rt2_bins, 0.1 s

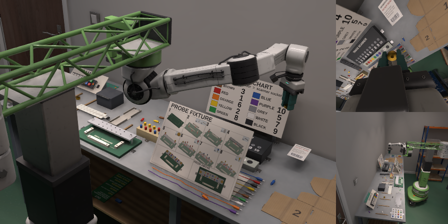R 798 -403 333, 0 0 -100, -50 -87 0, 26. Base. Camera -647 -825 1079, 71 51 -49, 60 -80 3

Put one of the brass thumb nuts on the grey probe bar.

0 128 128 128 128 128 128 212 126 133 128
